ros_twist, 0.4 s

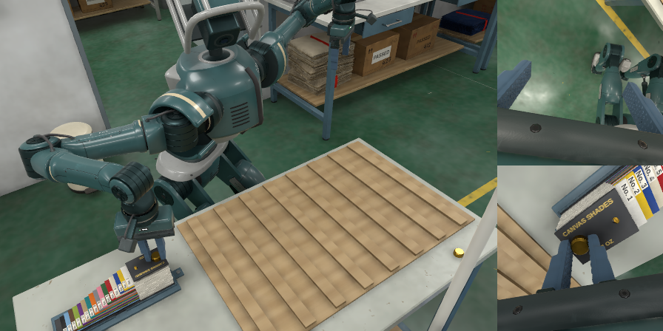R 151 -490 901, 0 -1 -100, -80 -60 1, 21. L 273 359 1014, 1 1 -100, 1 -100 -1, 110. Base. Camera 615 -836 1570, -40 66 -63, 88 48 -6

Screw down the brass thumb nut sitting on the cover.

right_twist: {linear: {x: 0.000, y: 0.000, z: 0.000}, angular: {x: -0.02, y: -0.02, z: -2.23}}
right_gripper: {position: 0.000}
left_twist: {linear: {x: 0.000, y: 0.000, z: 0.000}, angular: {x: 0.00, y: 0.00, z: 0.00}}
left_gripper: {position: 0.110}
cmd_vel: {linear: {x: 0.000, y: 0.000}, angular: {z: 0.000}}
